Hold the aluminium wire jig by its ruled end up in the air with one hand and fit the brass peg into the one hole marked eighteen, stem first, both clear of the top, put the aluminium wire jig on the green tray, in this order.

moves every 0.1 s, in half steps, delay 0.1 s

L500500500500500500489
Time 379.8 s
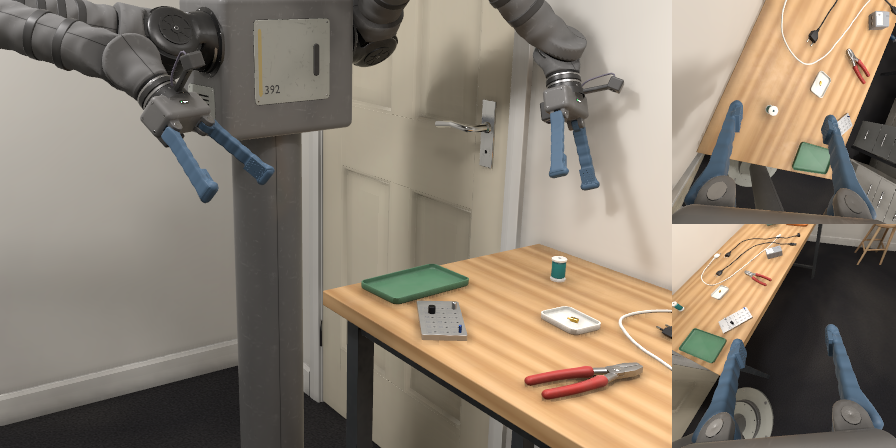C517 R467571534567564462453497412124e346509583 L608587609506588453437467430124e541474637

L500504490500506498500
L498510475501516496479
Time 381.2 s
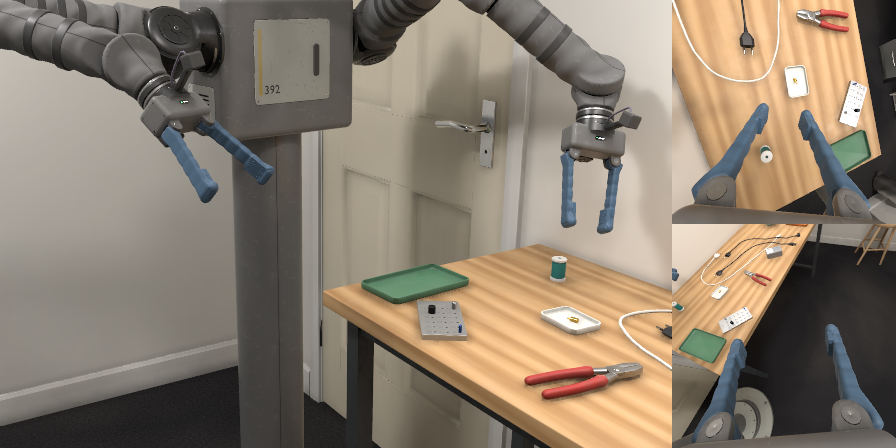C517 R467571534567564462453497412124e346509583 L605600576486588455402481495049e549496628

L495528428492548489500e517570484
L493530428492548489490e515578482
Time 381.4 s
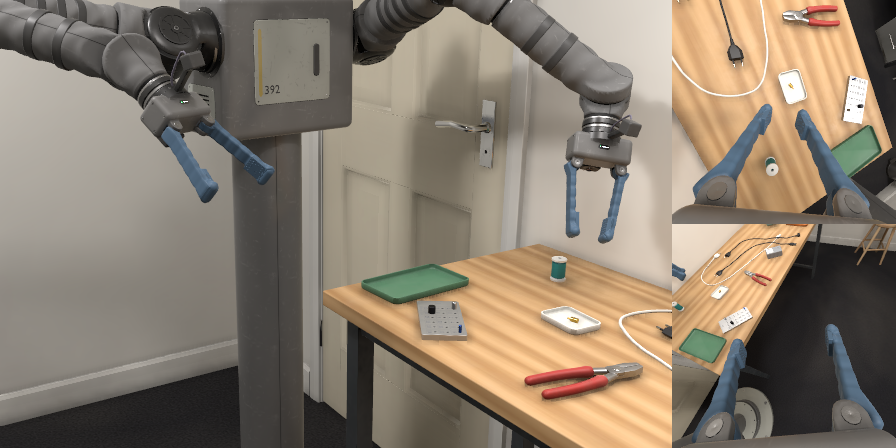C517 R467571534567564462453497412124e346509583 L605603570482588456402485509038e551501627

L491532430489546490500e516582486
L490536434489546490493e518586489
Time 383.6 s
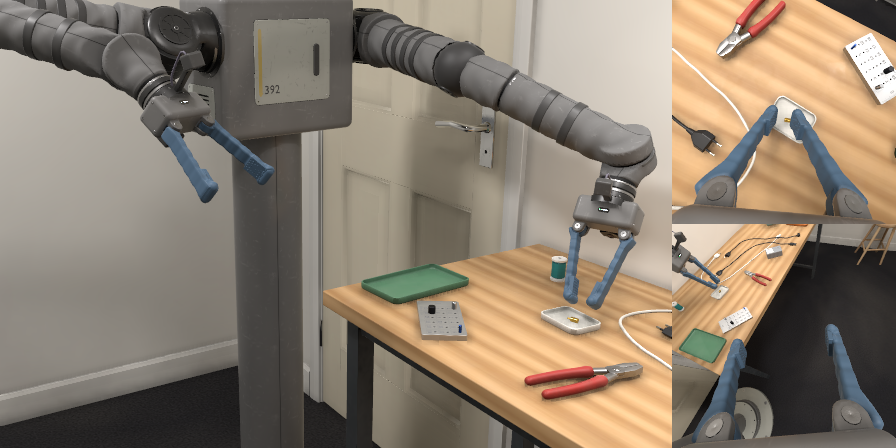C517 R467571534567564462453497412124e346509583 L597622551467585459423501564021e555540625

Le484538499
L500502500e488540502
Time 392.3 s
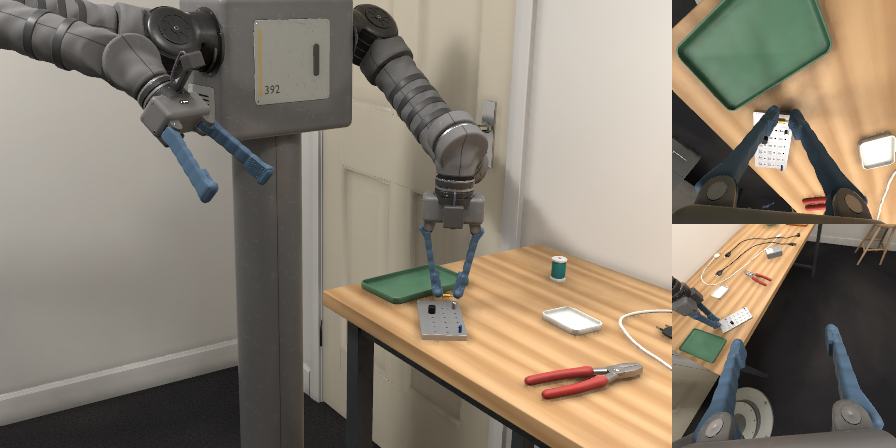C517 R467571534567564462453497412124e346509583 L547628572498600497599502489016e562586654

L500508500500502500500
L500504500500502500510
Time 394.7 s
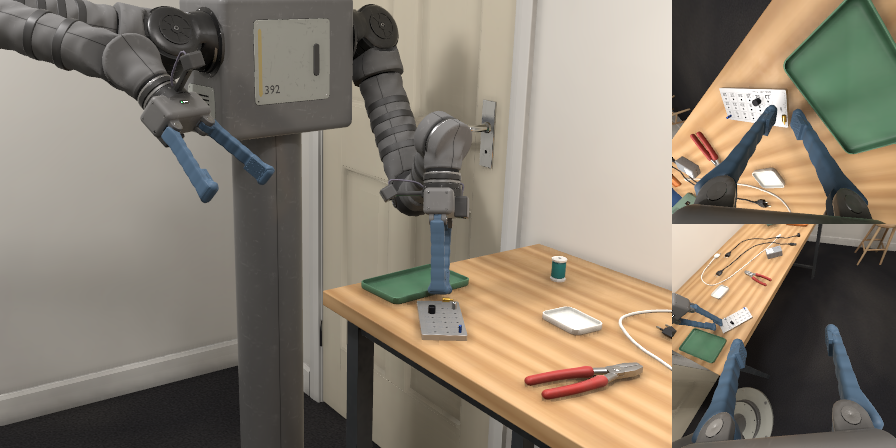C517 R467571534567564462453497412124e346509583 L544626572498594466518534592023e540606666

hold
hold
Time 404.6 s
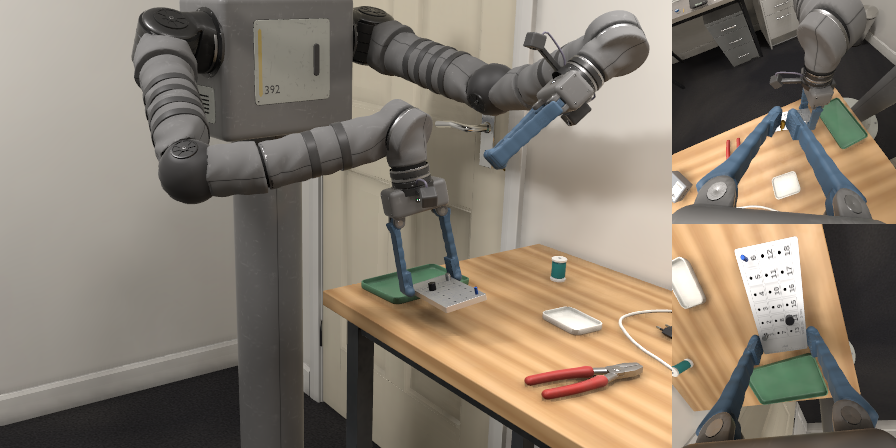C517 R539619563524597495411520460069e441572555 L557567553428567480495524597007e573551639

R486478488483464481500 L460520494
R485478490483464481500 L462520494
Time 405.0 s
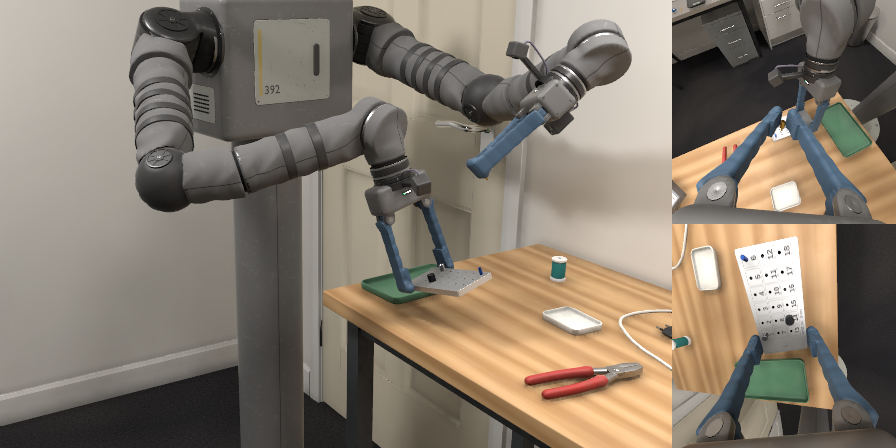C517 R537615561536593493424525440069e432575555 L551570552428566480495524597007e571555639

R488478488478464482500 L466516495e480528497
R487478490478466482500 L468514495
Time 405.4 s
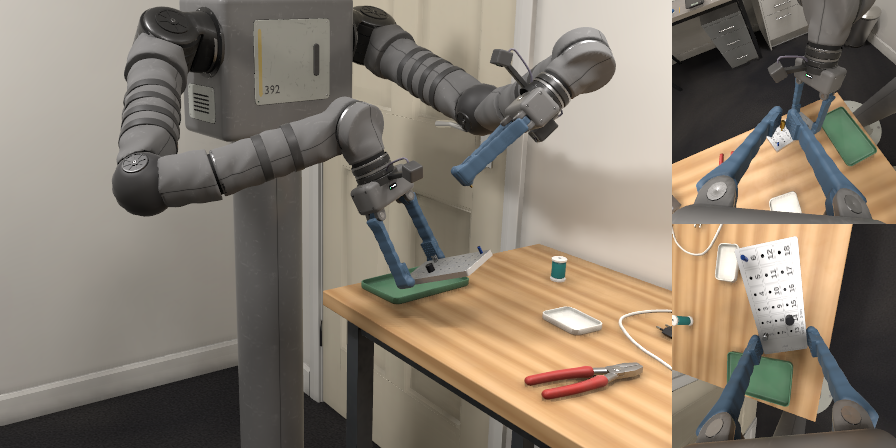C517 R535612560545589491439523424069e425576555 L546572551428567480495524597007e569559639

R486476488475466482500 L474512496
R486476488475468482500 L476514496
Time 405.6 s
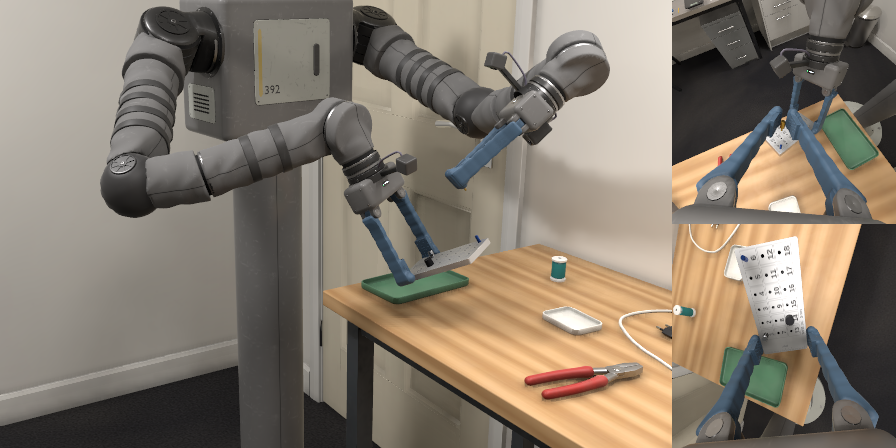C517 R533610559552585489450520416069e418576555 L543574551428566480495524597007e567561639

R488476488473468481500 L481514495
R487476490473470481500 L485514496
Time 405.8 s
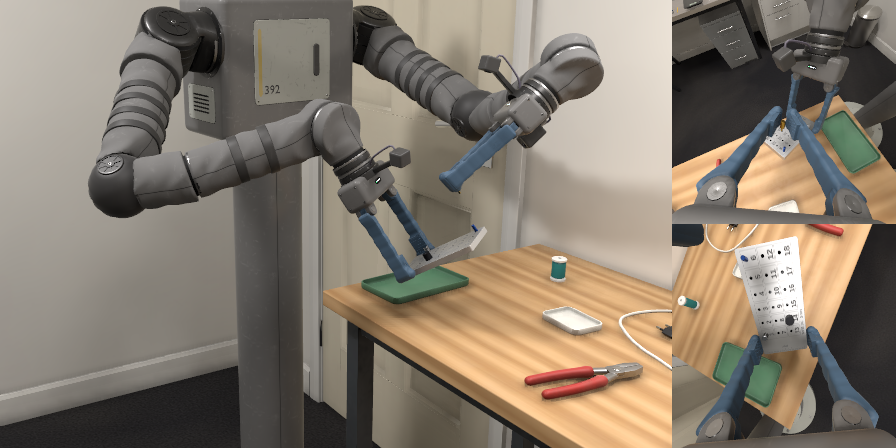C517 R532608558557581488459516410069e413576556 L541575550428566480495524597007e566562638

R485478490472470483500 L488516496
R487480490474474484500e450504510 L492516497
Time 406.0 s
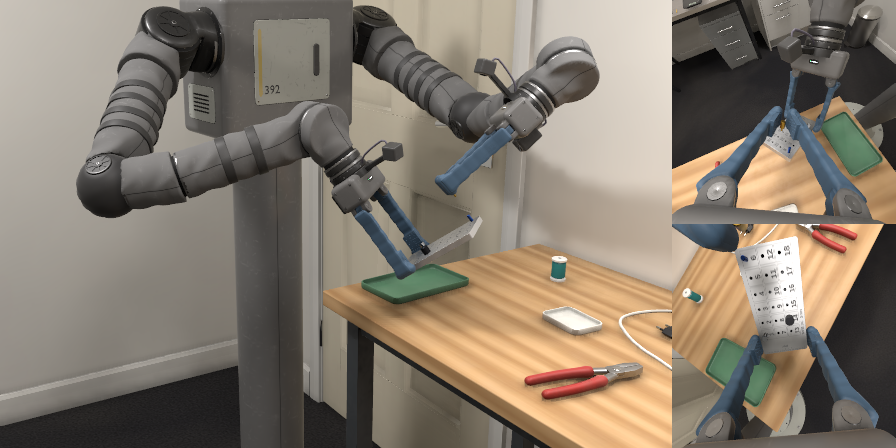C517 R531606557562577487468510406069e409576556 L540576550428566480495524597007e566563638

R489482490476478486500e458504512 L497516495
R493486493483486491500 L503514496
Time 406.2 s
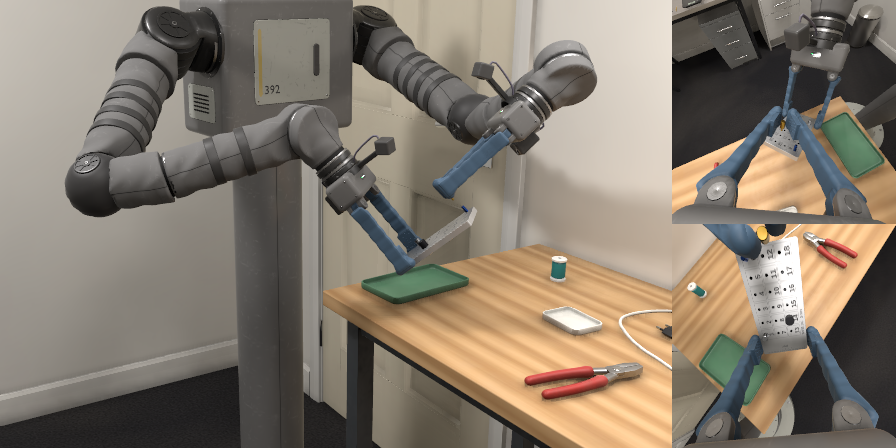C517 R530605556566574487475505403069e407576556 L539577550428566480495524597007e565563638

L505512497
R498498500498498498500 L504510499
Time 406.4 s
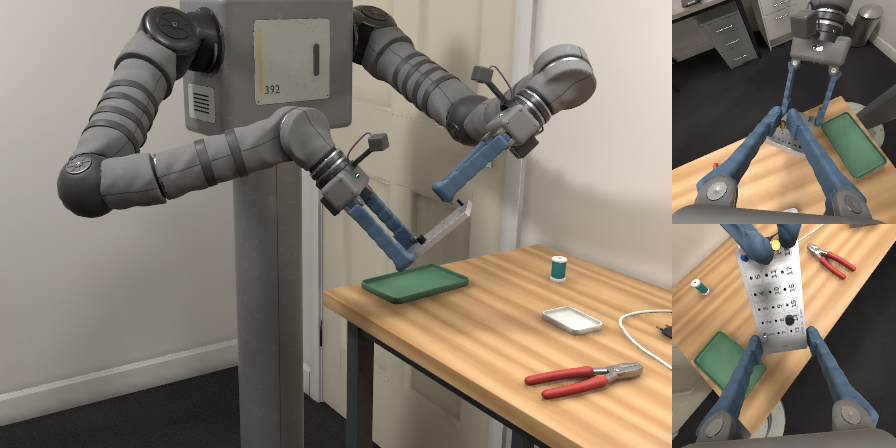C517 R529603555569571486480500402069e403577557 L540578549428566480495524597007e565563638

L504506499
L502504498
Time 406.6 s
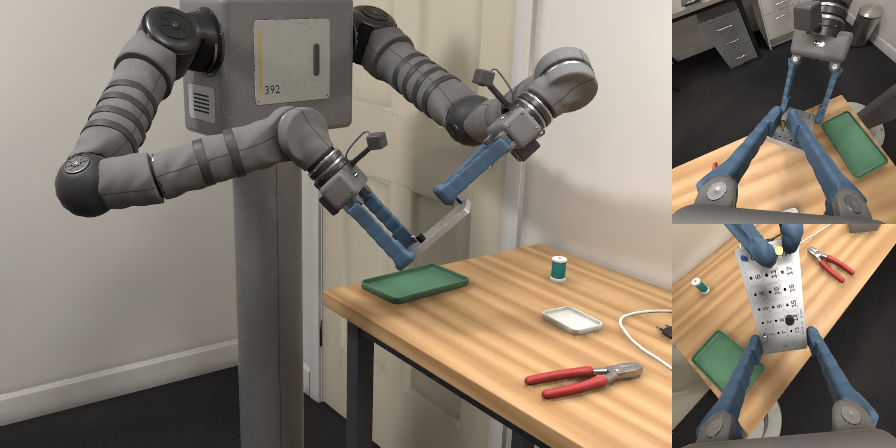C517 R529603555569571486481499402069e403577557 L540579549428566480495524597007e565563638

hold
hold
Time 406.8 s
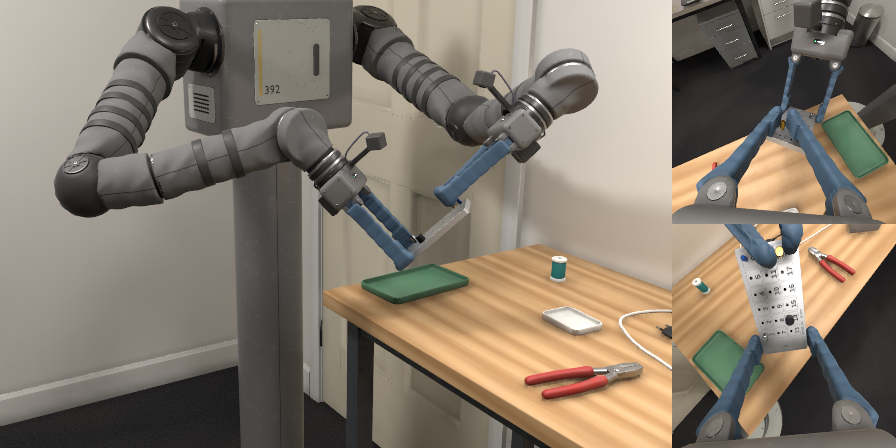C517 R529604555569571486481500402069e403577557 L540580549428566480495524597007e565563638

hold
L504498501
L508498499
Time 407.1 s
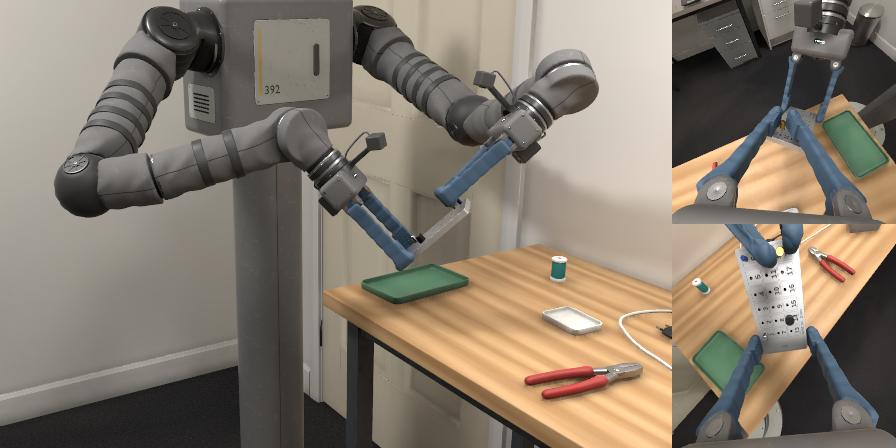C517 R529604555569571486481500402069e403577557 L540580549428566480495524597007e565563638

hold
L506500499
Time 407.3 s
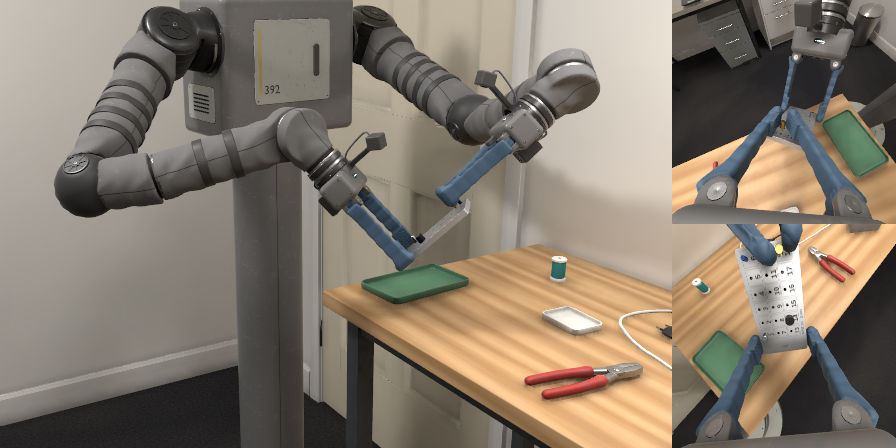C517 R529604555569571486481500402069e403577557 L541579549428566480495524597007e565563638

L504502501
hold
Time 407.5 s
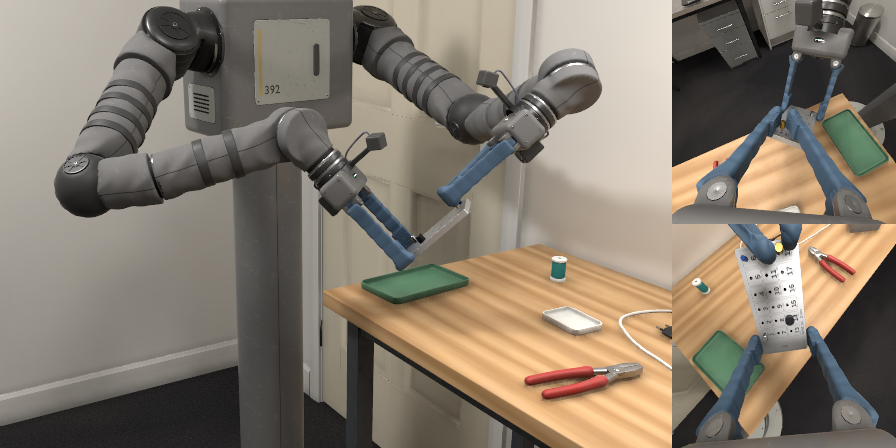C517 R529604555569571486481500402069e403577557 L541580549428566480495524597007e565563638

L502502500
hold
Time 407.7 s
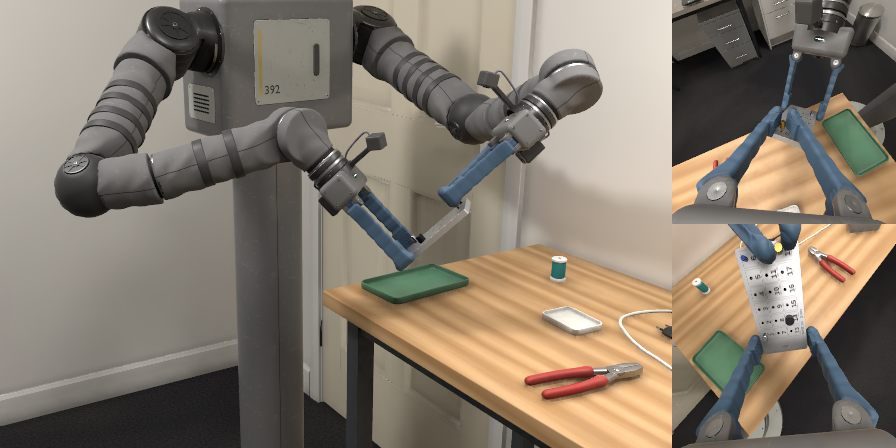C517 R529604555569571486481500402069e403577557 L542580549428566480495524597007e565563638

hold
hold
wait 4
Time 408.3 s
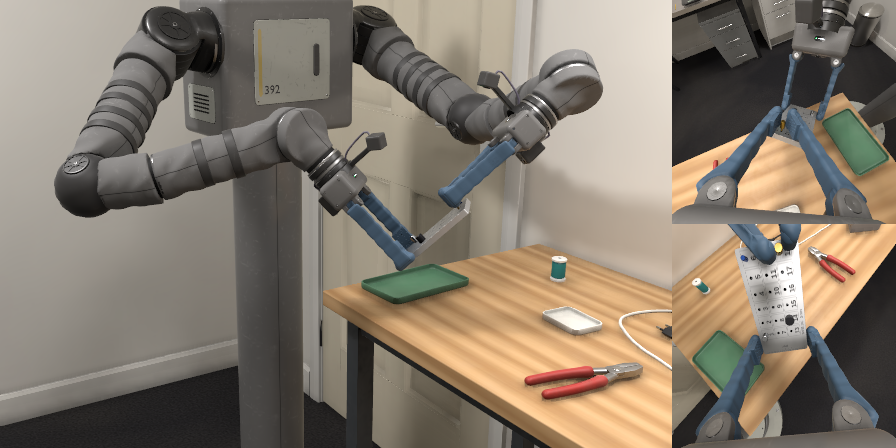C517 R529604555569571486481500402069e403577557 L542580549428566480495524597007e565563638

hold
L500502498
L502502498
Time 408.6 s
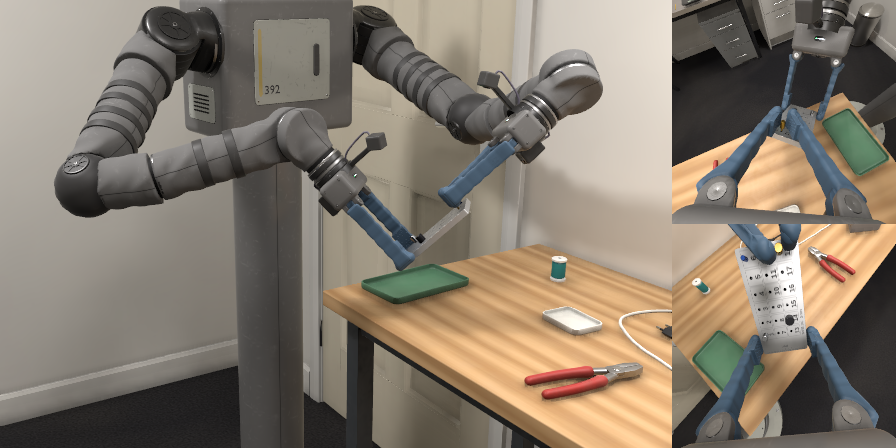C517 R529604555569571486481500402069e403577557 L542580549428566480495524597007e565563638

hold
L502502500
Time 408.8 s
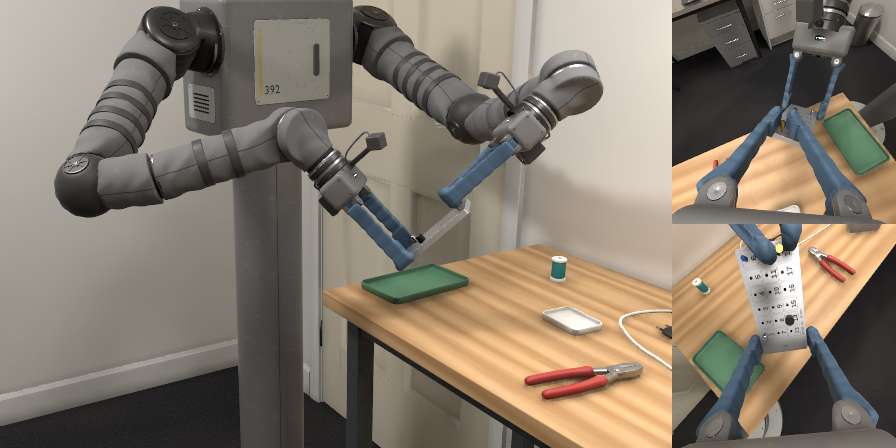C517 R529604555569571486481500402069e403577557 L542580549428566480495524597007e565562638

L502502500
hold
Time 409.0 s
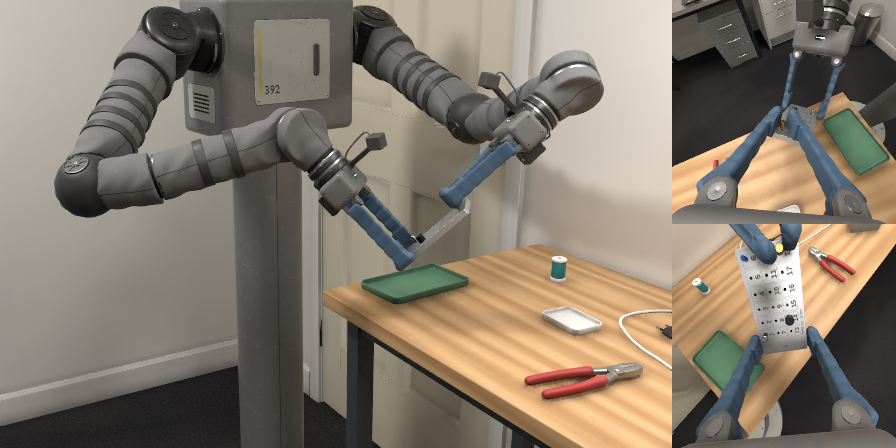C517 R529604555569571486481500402069e403577557 L542580549428566480495524597007e565562638

L502502500
hold
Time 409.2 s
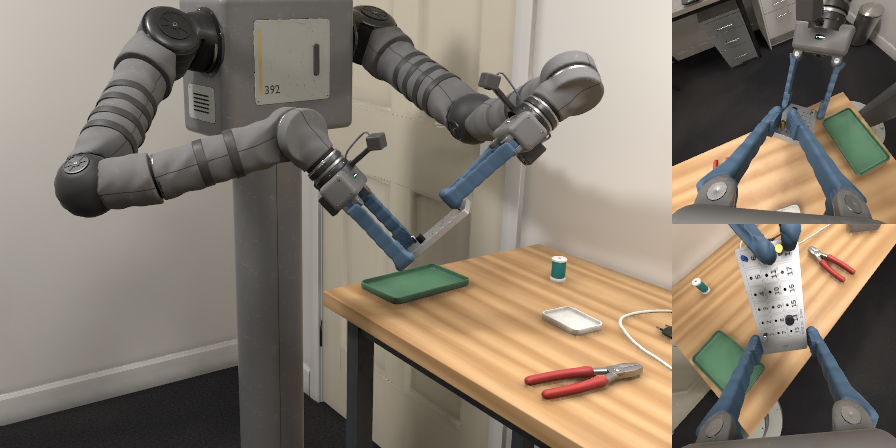C517 R529604555569571486481500402069e403577557 L542580549428566480495524597008e565562638

hold
hold
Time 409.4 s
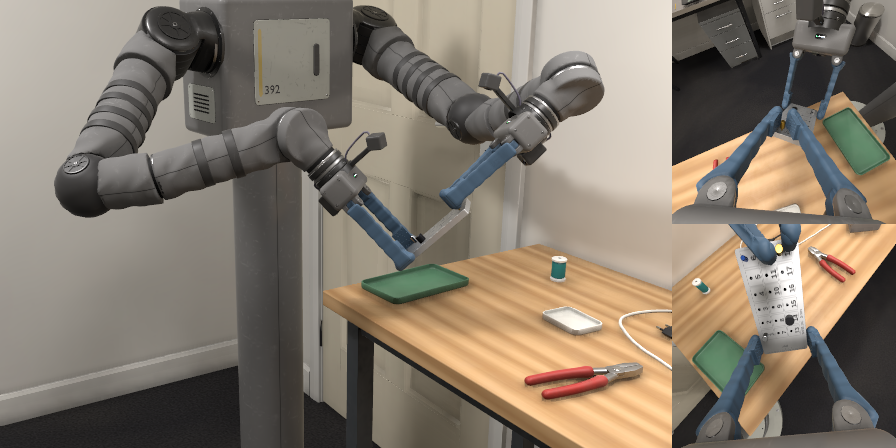C517 R529604555569571486481500402069e403577557 L542580549428566480495524597007e565562638

L502502500
L502502498
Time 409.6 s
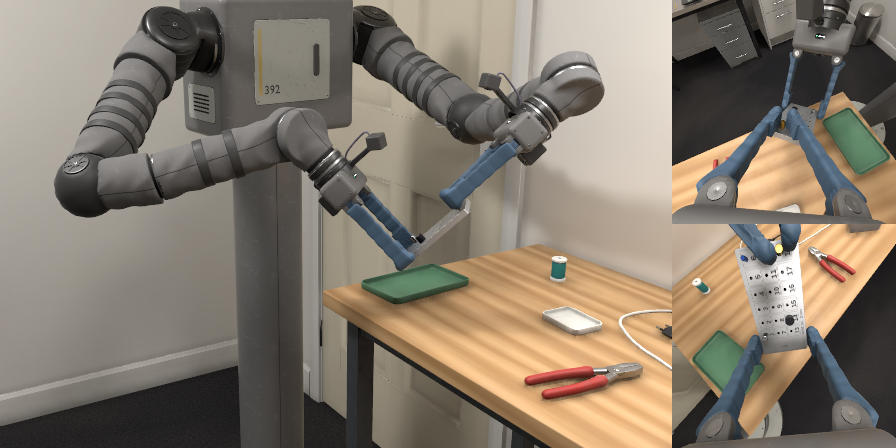C517 R529604555569571486481500402069e403577557 L542580549428566480495524597007e565562638

L504504499
L504504499500500500510
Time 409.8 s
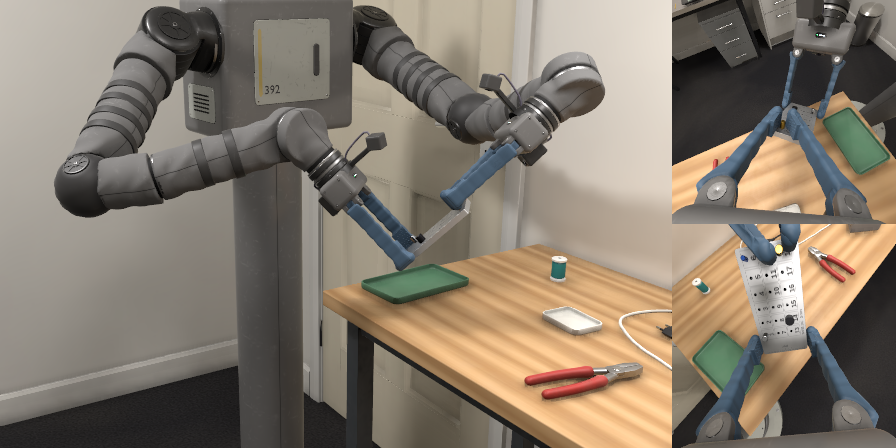C517 R529604555569571486481500402069e403577557 L543581549428566480495524597008e565562638

hold
hold
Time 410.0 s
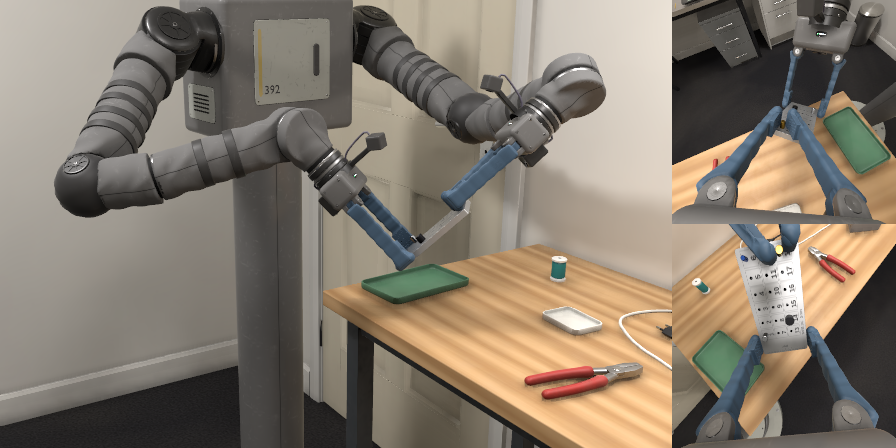C517 R529604555569571486481500402069e403577557 L543581549428566480495524597007e565562638

hold
hold
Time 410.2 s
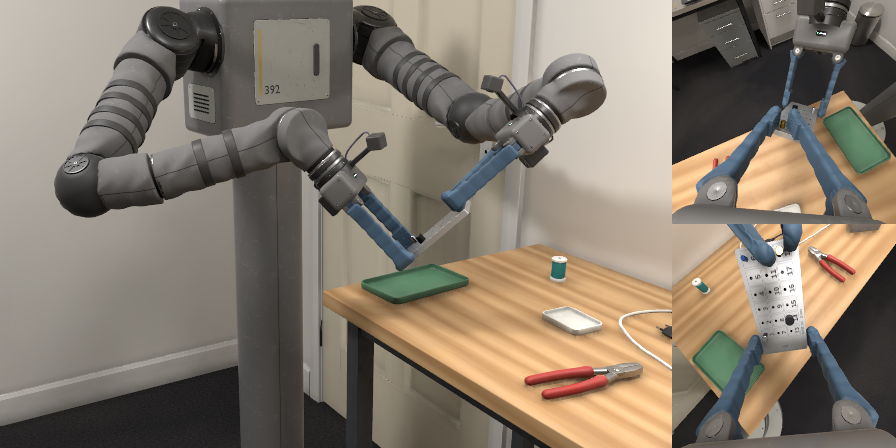C517 R529604555569571486481500402069e403577557 L543581549428566480495524597018e565562638

hold
hold
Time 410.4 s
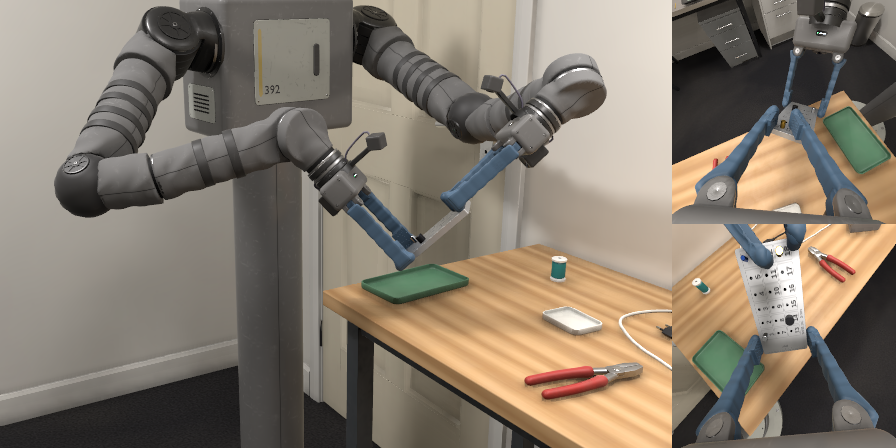C517 R529604555569571486481500402069e403577557 L543581549428566480495524597018e565562638

hold
L507484505
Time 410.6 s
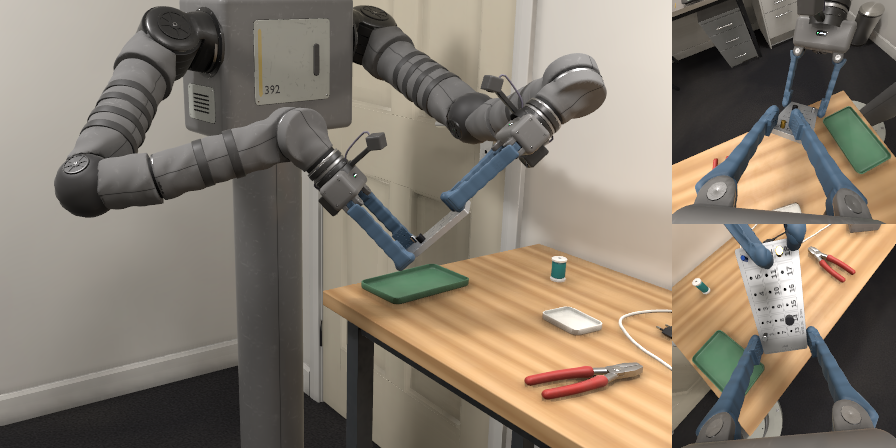C517 R529604555569571486481500402069e403577557 L543581549428566480495524597018e565562638

L517466509500500500504
L534442517
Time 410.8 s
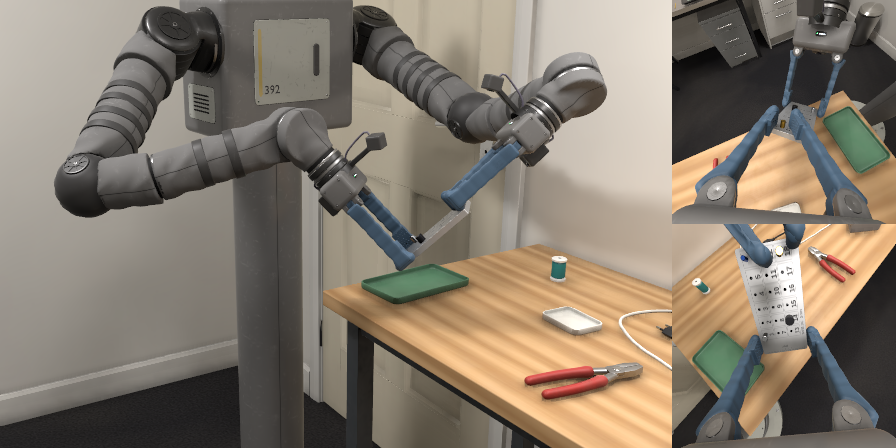C517 R529604555569571486481500402069e403577557 L544579549428566480495524597018e566561638

R500498502 L551430522500500500520
R500502510497496506500 L569430527e539450510
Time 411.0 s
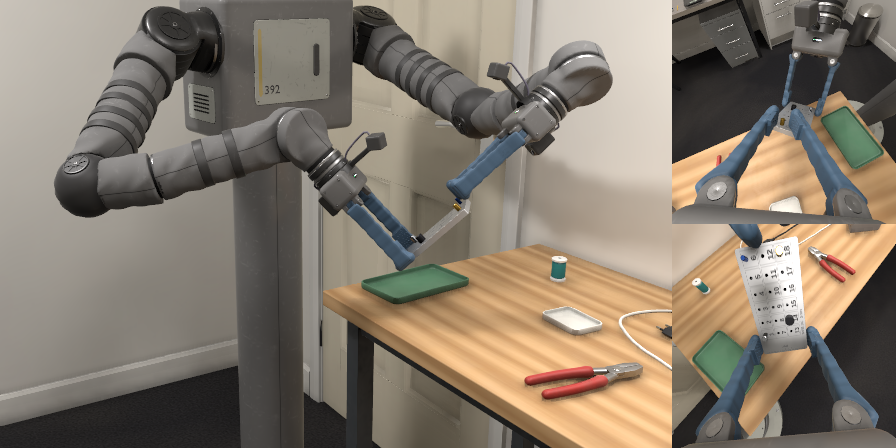C517 R529604555569571486481500402069e403577557 L548574551428566480495524597018e569558639

R501506522494490513500 L578436529500500500536e537446510
R500510536490484523500 L575448526
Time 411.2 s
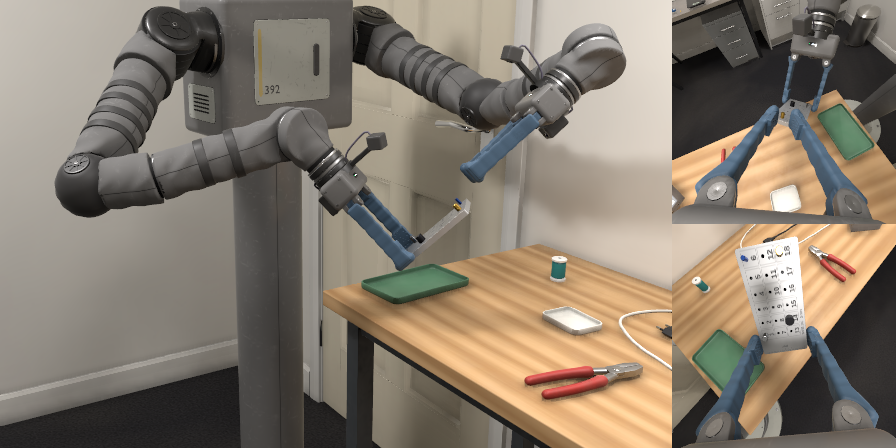C517 R529604557567573487483498402069e405576557 L554568553428566479494524597018e572553640

R499512542487482528500 L568458521500500500540
R499514546487480530500 L554468517500500500540
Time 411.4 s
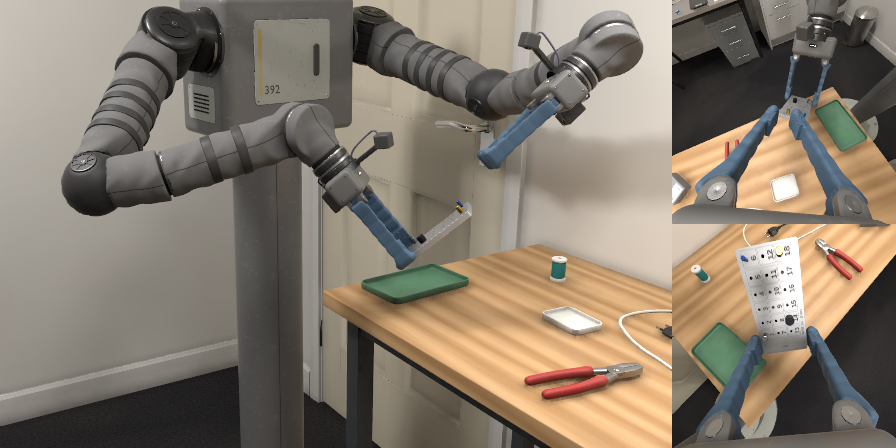C517 R529605560562577487488493401069e409575555 L560564555428566479494524597036e575549640

R499514546487478530500 L541476512500500500534
R498512548489476531500 L523486508
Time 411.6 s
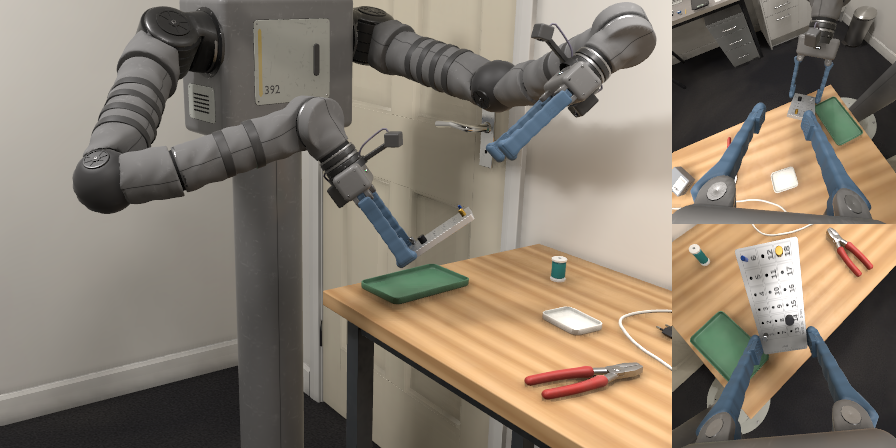C517 R529607564556582488495489401069e414574554 L564562556428566479494524597070e577546641

R497512546491476531500 L512494504
R497512546491476531500
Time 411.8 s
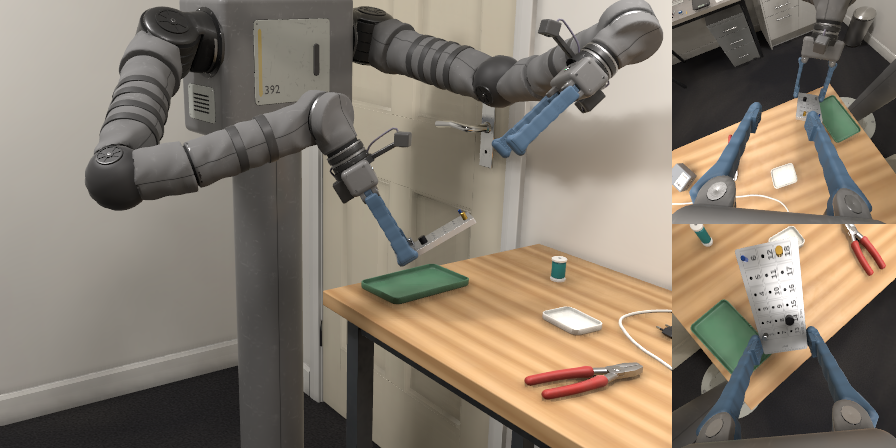C517 R529607567551585489501486401069e417573553 L565561557428566479494524597070e577545641

R497512546493474531500 L500498500
R498512548493474531500
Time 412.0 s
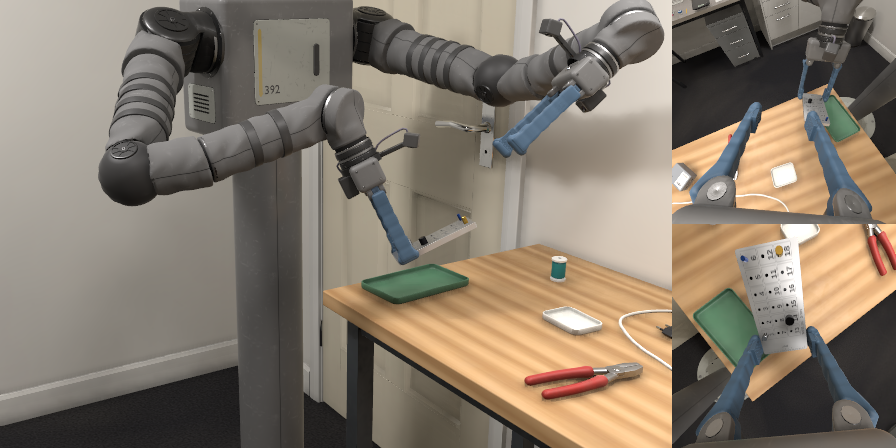C517 R529609572541591490512484402069e425569551 L565561557428566480494524597070e577545641

R499512546495474530500
R499514546495474530500
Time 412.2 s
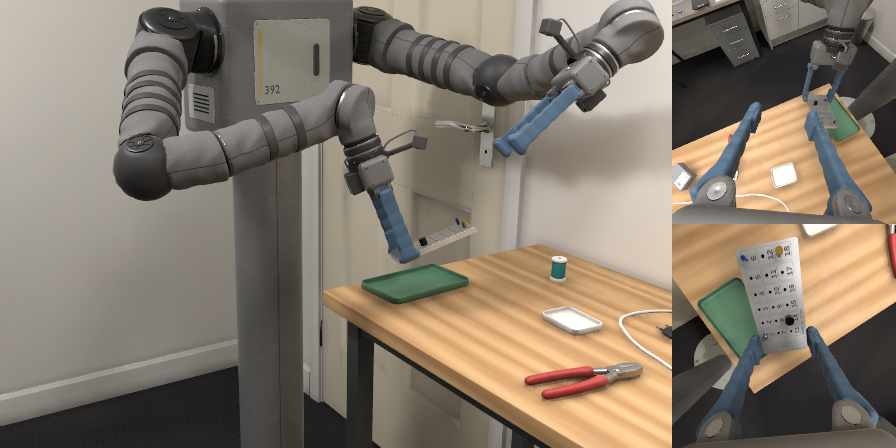C517 R529610576533594491521484403069e431567551 L565561557428566480494524597070e577545641

R499514546497474530500
R499516546497472530500
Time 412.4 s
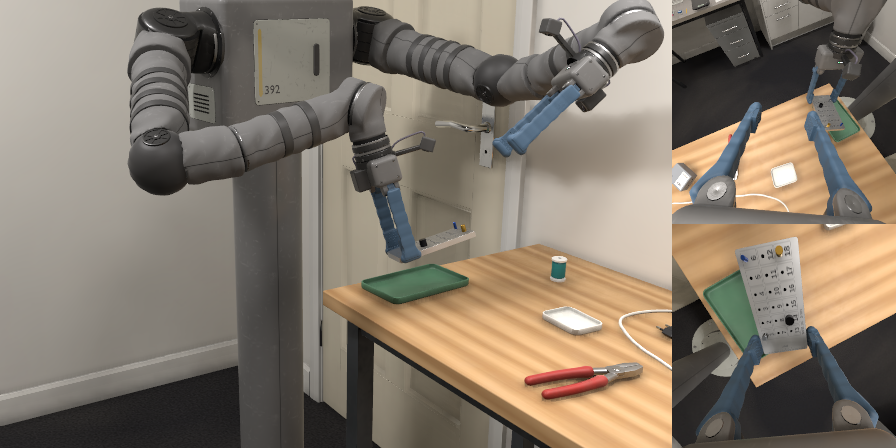C517 R528612580526596493529485406069e437565551 L565561557428566480495524597070e577545641

R497518546499472530500
R497524544502472529500
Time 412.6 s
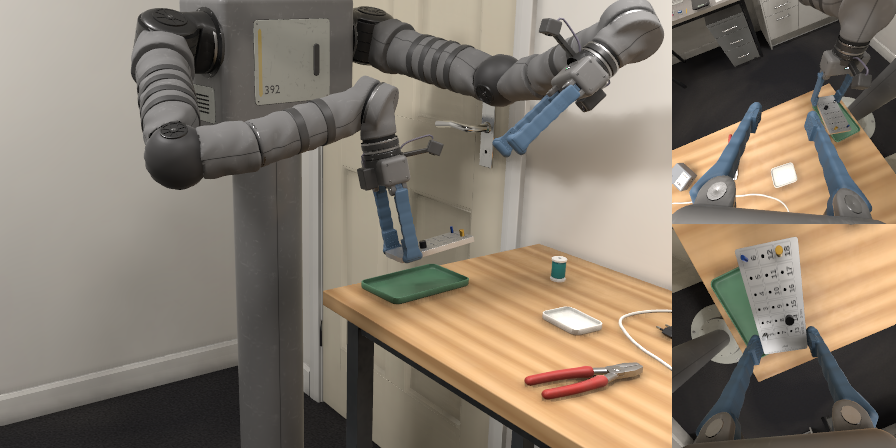C517 R528613584517598494538487409069e443563551 L565561557428566480494524597070e577545641

R498526538502472529500
R498532528504474527500e551502520
